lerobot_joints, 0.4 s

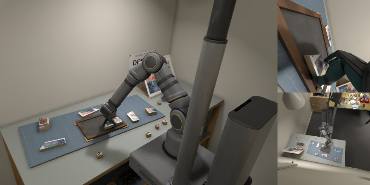R joints 9 46 34 114 76 -59 -86, 491 45 42, -4 -52 -85, 100 -8 0, 30, tips 13 11 104, 13 69 105, 5 38 53. Torso joints 592. Base. Camera -281 602 738, 64 -62 -46, -67 -74 7
{"j1.pos": 8.6, "j2.pos": 46.4, "j3.pos": 34.4, "j4.pos": 114.1, "j5.pos": 75.5, "j6.pos": -58.9, "j7.pos": -86.0, "grip.pos": 37, "thumb_x.pos": 12.6, "thumb_y.pos": 10.6, "thumb_z.pos": 104.3, "index_x.pos": 13.5, "index_y.pos": 69.2, "index_z.pos": 105.5, "middle_x.pos": 5.2, "middle_y.pos": 37.6, "middle_z.pos": 53.1, "t1.pos": 592.1, "forward.pos": 0.0, "left.pos": 0.0, "turn_left.pos": 0.0}

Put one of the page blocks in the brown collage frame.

{"j1.pos": 8.9, "j2.pos": 46.6, "j3.pos": 33.8, "j4.pos": 115.5, "j5.pos": 73.8, "j6.pos": -58.5, "j7.pos": -83.7, "grip.pos": 19, "thumb_x.pos": 13.5, "thumb_y.pos": 23.3, "thumb_z.pos": 102.6, "index_x.pos": 14.3, "index_y.pos": 56.1, "index_z.pos": 104.3, "middle_x.pos": 5.2, "middle_y.pos": 37.6, "middle_z.pos": 53.0, "t1.pos": 592.1, "forward.pos": 0.0, "left.pos": 0.0, "turn_left.pos": 0.0}
